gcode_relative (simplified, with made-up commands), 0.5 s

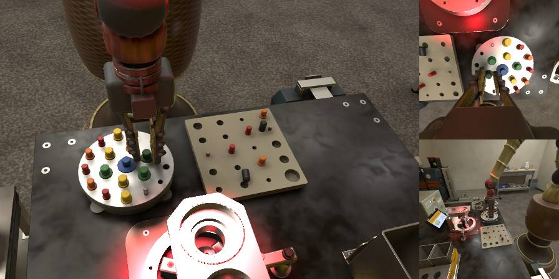R 546 154 57, 0 0 -100, 35 -94 0, 20. Base. Camera 920 265 547, -65 0 -76, -10 99 8

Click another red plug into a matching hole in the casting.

G91 G1 X-6.6 Y11.3 Z24.2 A-0.1 B0.0 C-6.0 S24.1
